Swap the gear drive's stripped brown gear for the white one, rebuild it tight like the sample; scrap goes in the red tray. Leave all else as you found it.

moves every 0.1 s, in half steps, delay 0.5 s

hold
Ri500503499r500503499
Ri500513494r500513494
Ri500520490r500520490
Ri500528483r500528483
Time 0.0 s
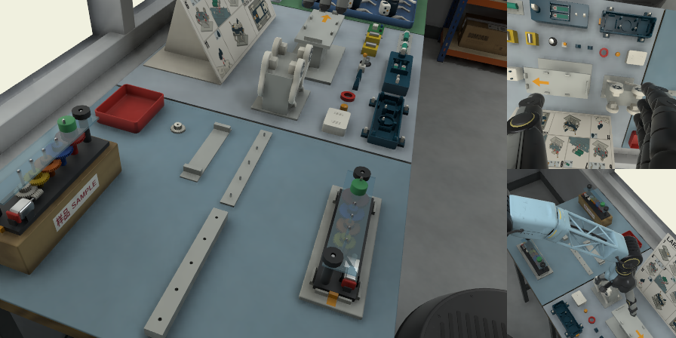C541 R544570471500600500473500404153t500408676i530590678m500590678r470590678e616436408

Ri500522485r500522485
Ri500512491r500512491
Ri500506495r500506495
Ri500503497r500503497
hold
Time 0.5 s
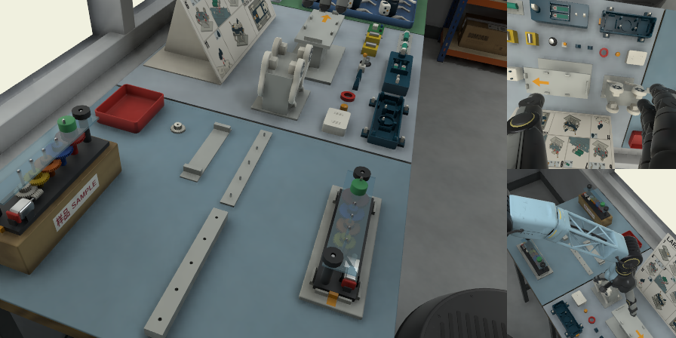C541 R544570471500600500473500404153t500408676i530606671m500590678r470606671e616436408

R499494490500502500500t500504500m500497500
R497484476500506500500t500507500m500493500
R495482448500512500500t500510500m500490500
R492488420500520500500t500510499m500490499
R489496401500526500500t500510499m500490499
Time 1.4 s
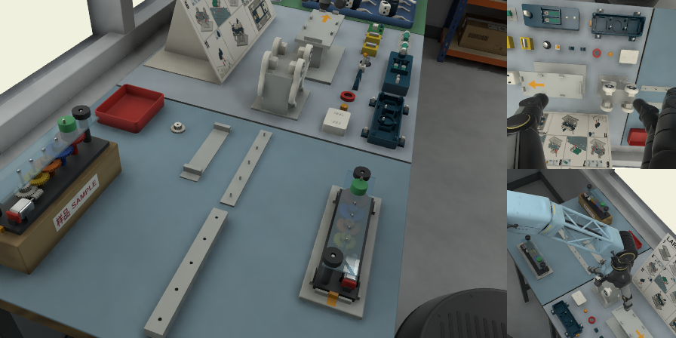C541 R543567464500600500467500406142t500416676i530621660m500581679r470621660e617433404

R491500392498542500500t500507500m500489500
R491500392498542500500t500508500m500489500
R488500391498544500500t500508500m500488500
R489498393498546500500t500509499m500488497
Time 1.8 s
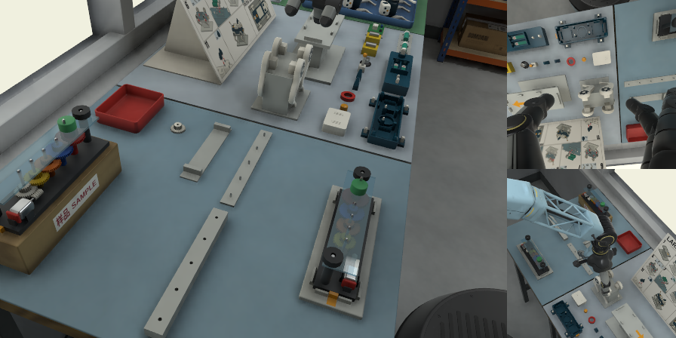C541 R541567441500600500445500416120t500426676i530621660m500568678r470621660e618428392

R489500393498546498500t500509500m500488492
R488500391498546500500t500509500m500489488
R488500391498546500500t500509500m500490485
R491498392498544500500t500509500m500490490
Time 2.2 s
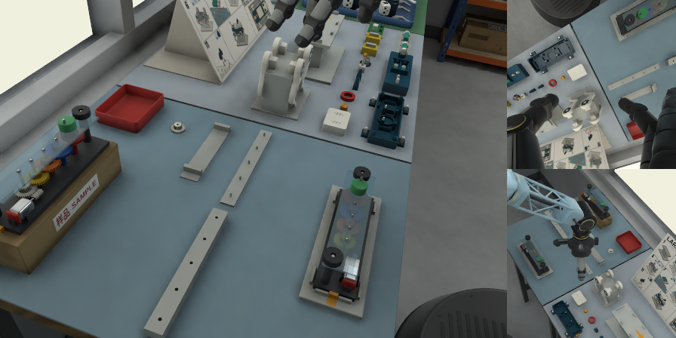C541 R539567418500600500422500437098t500433676i530621660m500555678r470621660e620425380

R491500392498544500500t500510496m500490494
R489500393500542500500t500511491m500497498
R489500393500540500500t500511486m500497499
R489500393498538500500t500510485m500498500
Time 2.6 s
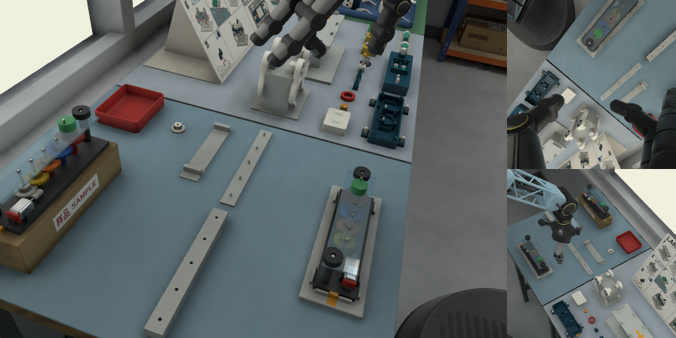C541 R537567395500600500405500468073t500443676i530621660m500539668r470621660e621423370

R489500393498536500500t500510489
R489498395498530500500t500509495
R489500397498526500500t500502502m500499500
R493500412498520500500t500497505i500502498m500495499r500502498
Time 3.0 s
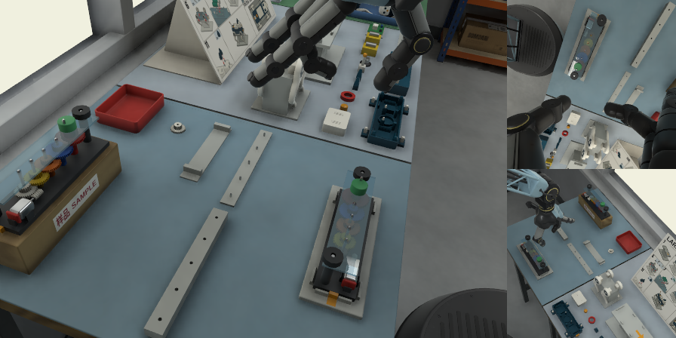C541 R535567373500600501400500499051t500456671i530621660m500530660r470621660e622422362

R495500434498514500500t500494501i500504497m500499500r500504497
R498500460498508500500t500500498
R498500484t500502497
hold
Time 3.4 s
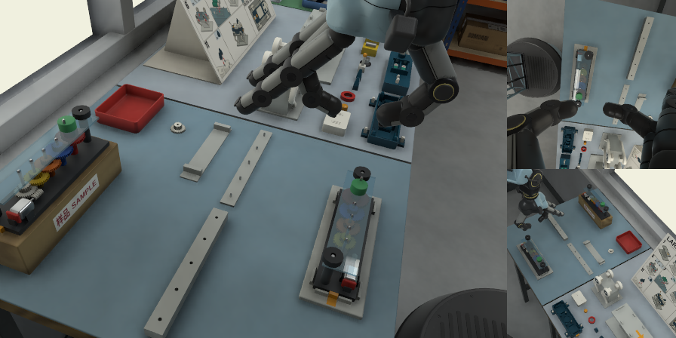C541 R533567350500600500403500524037t500468657i530621660m500528660r470621660e621422354

hold
Rt500505500
R500504500t500505499i500498501m500496499r500498501e501504492
R500516500t500503500i500500499m500501500r500500499e501516492
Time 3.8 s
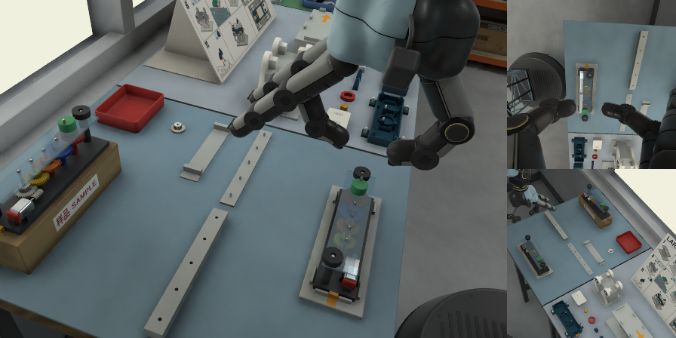C541 R532567338500600500406500533038t500465659i530623658m500526660r470623658e619423349

R500530498t500502500i500501499r500501499e502532498
R500544502e500542500
R500554502i500501500e494546499
R500552500e494544499
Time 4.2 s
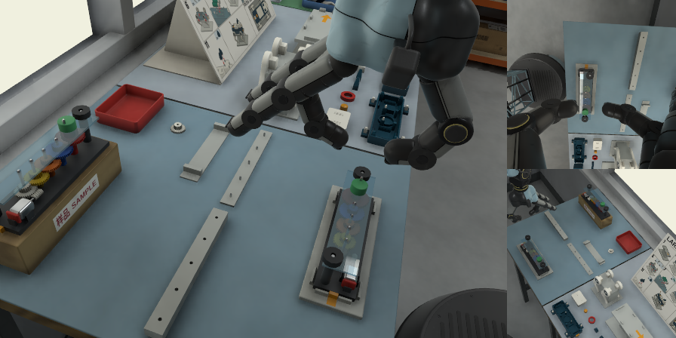C541 R532567338500600500406500533035t500468658i530624657m500526660r470624657e619423349

R500544500e498542500
R502538500e502540502
R502540500e502540500
R500540500e502540500
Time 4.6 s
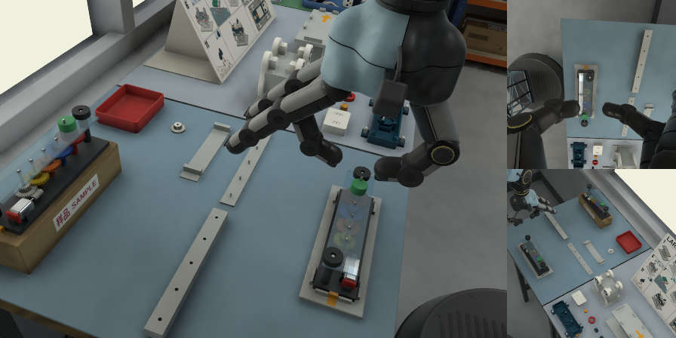C541 R532575338500600499406500533033t500471658i530625656m500527660r470625656e619428348

R500540500e500542500
R500540500e500542500
R500536500e504540502
R500522500e508532501
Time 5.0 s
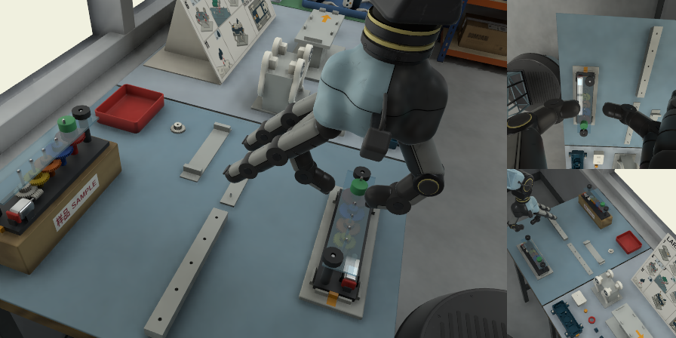C541 R532584338500600500406500533033t500471658i530625657m500527660r470625656e618438348

Re508516501
hold
hold
hold
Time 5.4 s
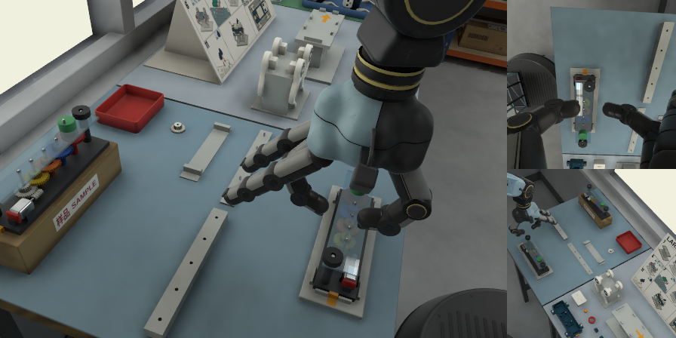C541 R532593338500600500406500533033t500471658i530625657m500527660r470625656e618446348

hold
R500516498502530500500
R499532494502558500500e479510494
R501542490500570500500e473512495
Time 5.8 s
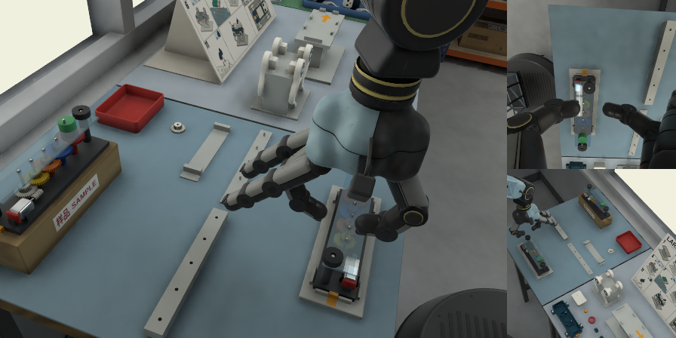C541 R532595338500600499406500533033t500471658i530625657m500527660r470625656e620451348

R501540494500572500500e474510497
R501540494500570500500e475512493
R501538492500568500500e477512492
R501528494500552502500t500503500m500497500e483508494
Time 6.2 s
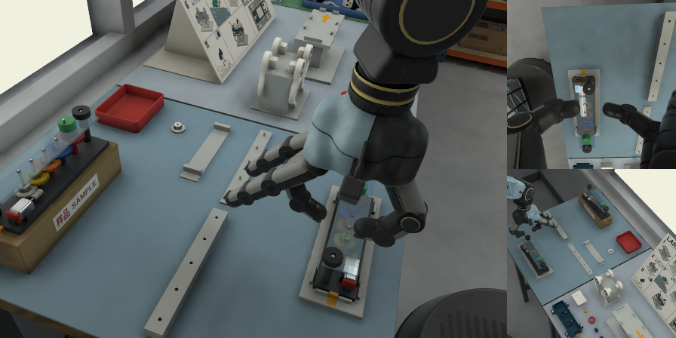C541 R532597337500600500411500546033t500471658i530625657m500527660r470625656e619451347

R502514498500524502500t500505500m500494500e492502497
Rm500490500e500500498
Rt500504500m500496500
Rt500498500m500495500
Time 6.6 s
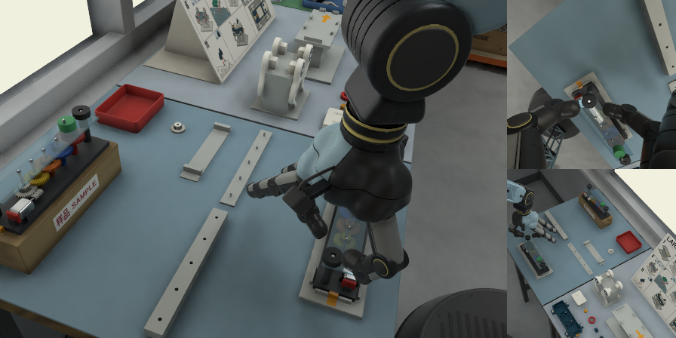C541 R532606336501600500446500584033t500471658i530625657m500527660r470625656e613454346

Rt500500499i500499501m500497498r500498502
Rt500503497i500495504m500493496r500494505
Rt500507497i500491507m500490495r500493506
Ri500492507r500492506
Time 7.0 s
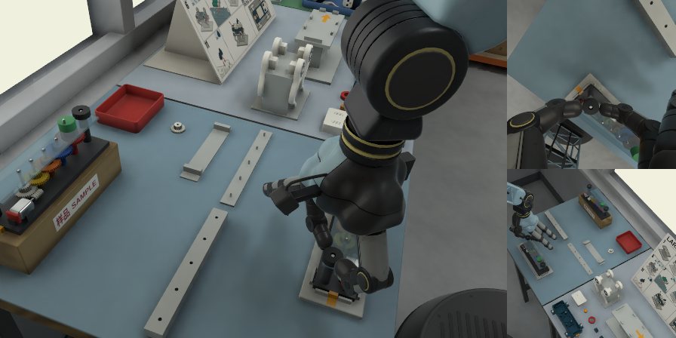C541 R532608335500600501461500592023t500475658i530625657m500521660r470625656e611455345

Rt500508498i500492506m500490496r500492506
Ri500492506m500490496r500492506
Ri500492505r500492505
Rt500507497i500492505m500489495r500492505
Ri500492505r500492505
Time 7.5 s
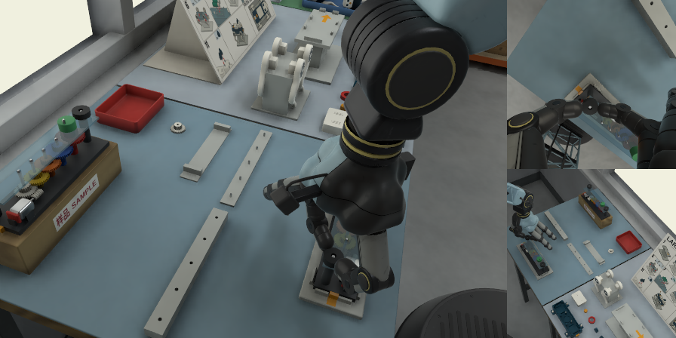C541 R532608335500600501461500592021t500475657i530620661m500519659r470620660e611455345

Ri500492505r500492505
Ri500493503r500492505
Ri500496502r500492504
R498500500500480500500i500497501
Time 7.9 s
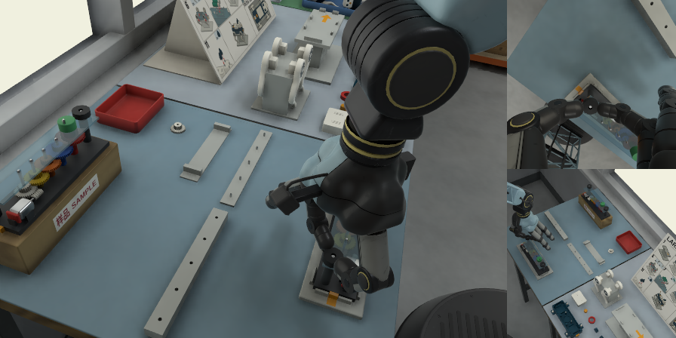C541 R532608335500600500461500592020t500476658i530610668m500519659r470611667e611455345

R498500498500442500500i500496502
R498500498500414500500r500498501
R500500498500404500500
R500500498500402500500
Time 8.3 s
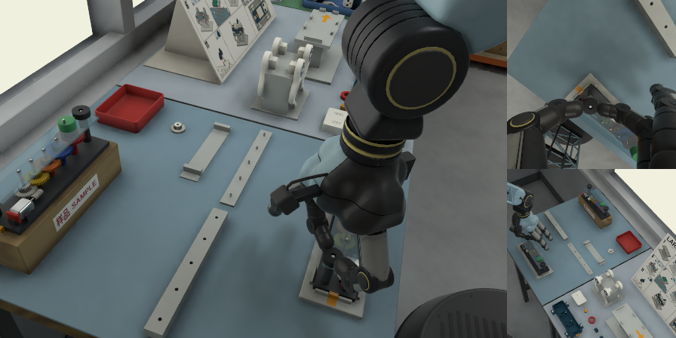C541 R532608335500600500461500592020t500476658i530601674m500519659r470601673e611455345

R500500498500402500500
R500500498500404500500
R500500498502404500500
R500500498502404500500
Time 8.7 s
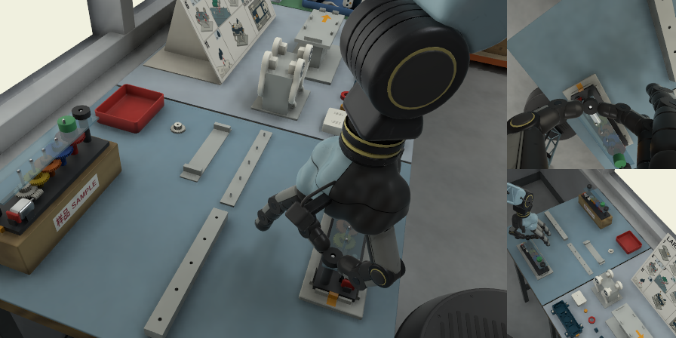C541 R532608335500600500431500572020t500476658i530596676m500519659r470596676e610455348

R502500498500404498500
R502500498500404498500
R502500498500404500500
R502500498500404500500
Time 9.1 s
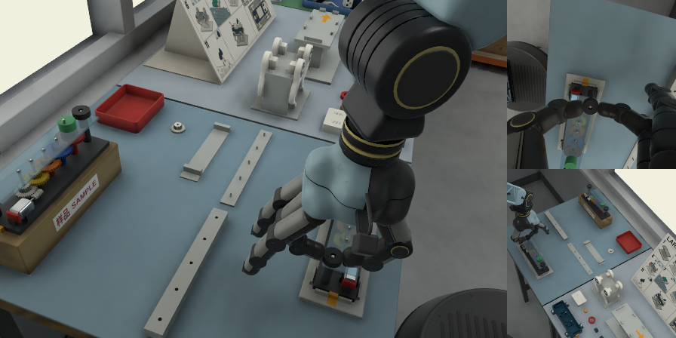C541 R532608335500600500400500509020t500476658i530595676m500519659r470595676e609455354

R502500500500404500500
R502502500500404500500
R502502500500404500500
R502502500500404500500
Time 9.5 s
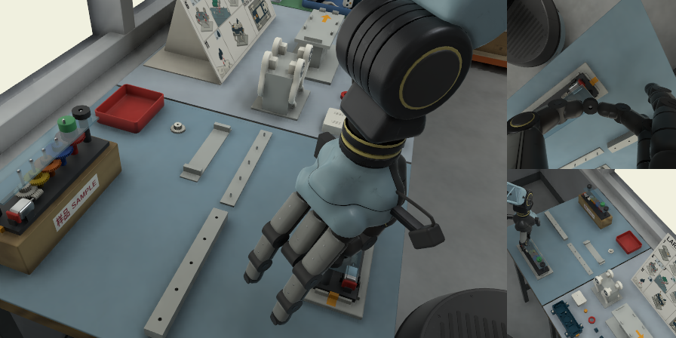C541 R532608334500600500419500441020t500476658i530595676m500519659r470595676e608455360

R502500500500404500500
R502500500500404500500
R502502502500402500500
R502502502500400500500
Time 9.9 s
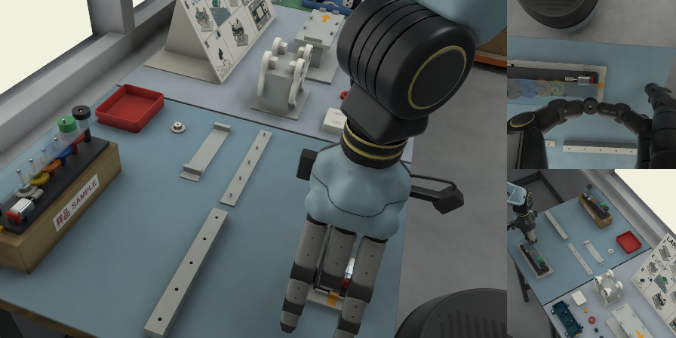C541 R532608334500600500477500403020t500476658i530595676m500519659r470595676e607456367

R502500502500400500500e488518554
R502502502500400500500
R500502502500400500500
R500500502500400500500
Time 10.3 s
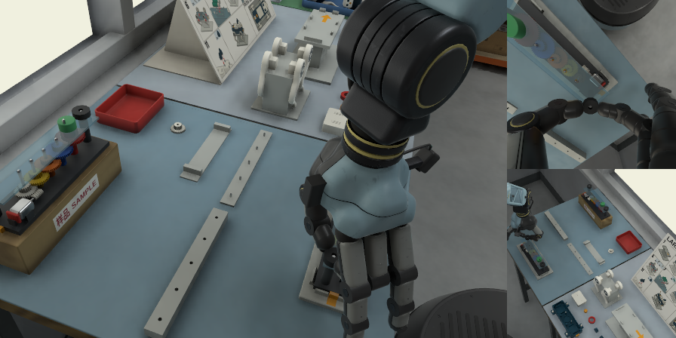C541 R532608334500600500547500412020t500476658i530595676m500519659r470595676e606458375

R500502502500422500500t500503499m500494498
R500502502500458500500t500499500m500499500
Rm500501500
hold
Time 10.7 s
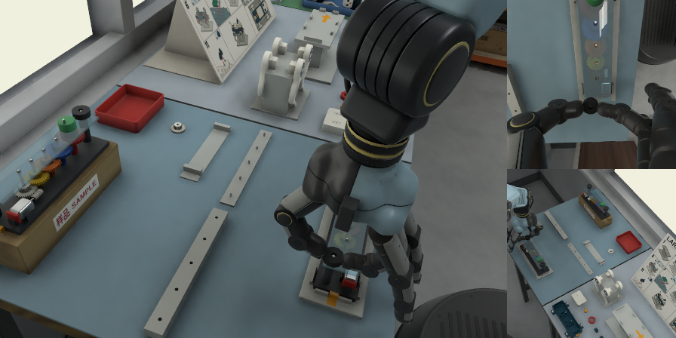C541 R533608334500600500594500467020t500476658i530595676m500519659r470595676e603462386

R500500500500524500500t500499500m500501500
R500500498500562500500m500501500
R500500498500592500500t500495500i500502499m500505500r500502499
R500500498500602500500t500494500i500515492m500507500r500515492
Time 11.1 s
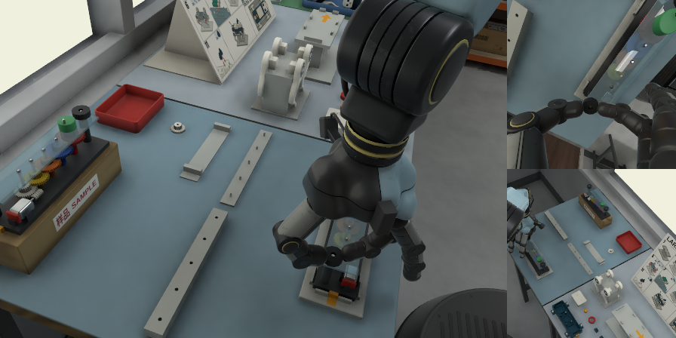C541 R533608335500600500598500522021t500475658i530595676m500519660r470595676e601466394

R500500500500602500500t500495500i500519489m500505500r500517491
R500498498500600500500t500499500i500516490r500516490
R500498498500596500500t500501500i500514490r500515490
R498498500500596502500i500512491r500512490
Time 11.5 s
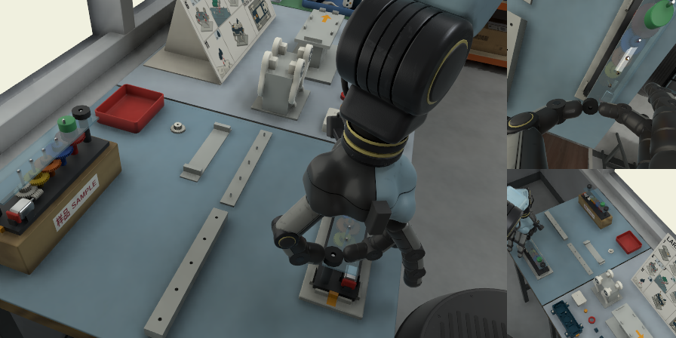C541 R533608335500600500600500502024t500474658i530595676m500521660r470595676e602465391

R498500500500596500500r500510492
R498500500500596500500i500504496
R498500500500596500500
R500498500500596500500i500503497
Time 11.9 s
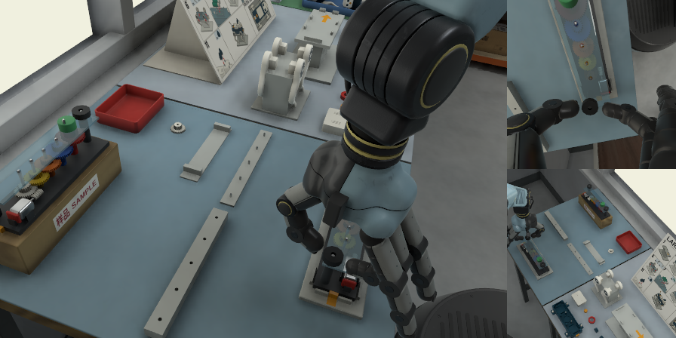C541 R533608334500600500574500433034t500469657i530612667m500526660r470611668e604460380

R500498500500596500500i500503497
R500500500500596500500
R498500500500596500500
R498500502500596500500i500503497
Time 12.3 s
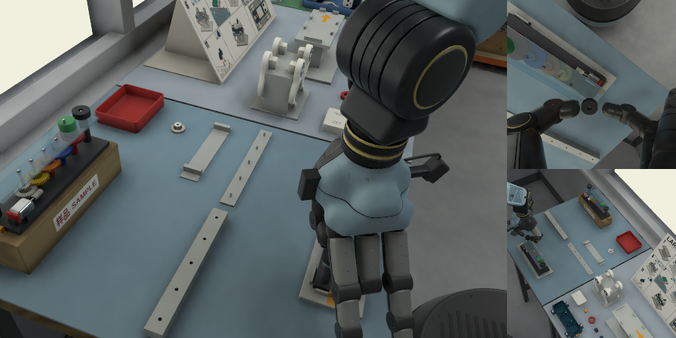C541 R532608334500600500512500401033t500470657i530622659m500526660r470624658e606457371

R500500502500596500500
R500500502500596500500i500503497
R500498500500596500500i500503497
R500498500500596500500i500503497
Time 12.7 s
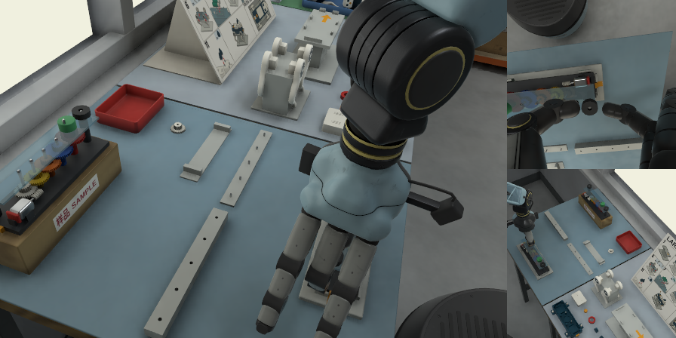C541 R532608334500600500444500417033t500470657i530621661m500527660r470624657e607456363

R500500502500596502500i500506495
R500500502500596502500
R500500502500594500500t500501500
R502500500500588500500t500504500i500503497m500496500
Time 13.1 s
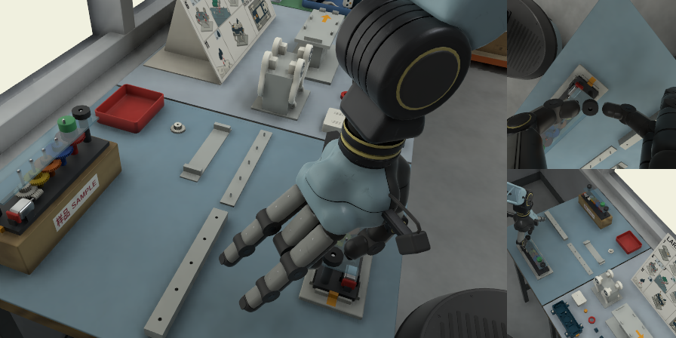C541 R532608335500600500403500475033t500470657i530619662m500527660r470624657e609455357

R502500500500580500500t500508500m500495500
R502500500500574500500t500504500e503500490
R500500502500552500500t500503500m500495500
R500500502500522500500t500502500m500500501
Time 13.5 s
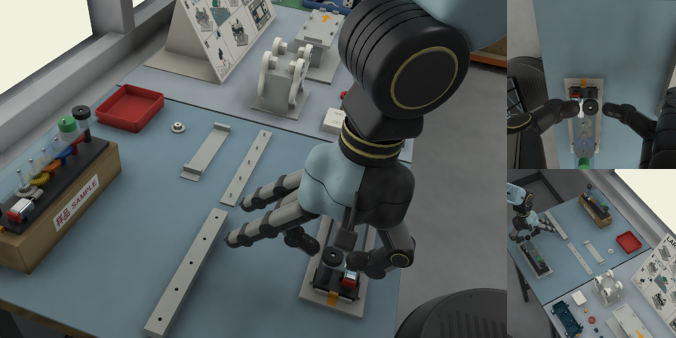C541 R532608335500600500410500544033t500470657i530622660m500526660r470624657e610455351

Rt500499499m500498499
Rt500502498i500500499m500494497r500495504
Rt500504497i500496503m500489494r500493506
R500500500500472500500i500493505r500493506
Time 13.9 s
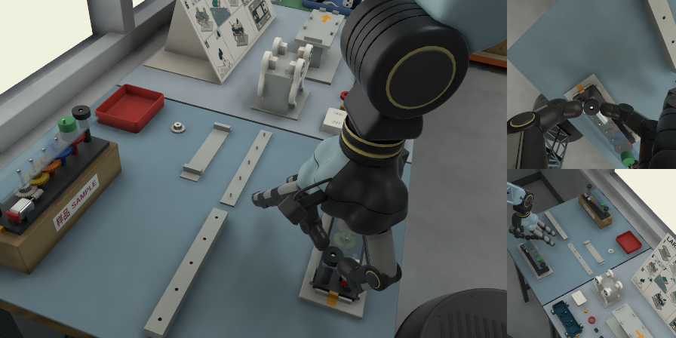C541 R532608335500600500453500588024t500476657i530622660m500523660r470624657e611455346

R498498498500434500500t500507498i500494504m500489496r500492506
R498498500500410500500i500496503r500492506
R500498500500404500500r500492506
R500500500500402500500t500507497i500501499m500490495r500492505
